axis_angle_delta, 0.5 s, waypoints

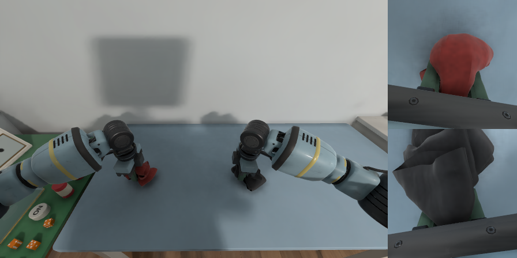R 517 -181 836, 1 1 -100, -100 10 -1, 24. L 512 223 837, 0 0 -100, 100 -6 0, 24. Base. Head 0 40. Camera 191 0 1338, 77 0 -64, 0 -100 0

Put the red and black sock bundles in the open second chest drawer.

right position: -0.5 0.0 3.5; rotation: 0.02 0.69 -0.73 0.7; gripper: 2.2
left position: -0.5 0.0 3.3; gripper: 2.2
base: 0.0 0.0 0.0
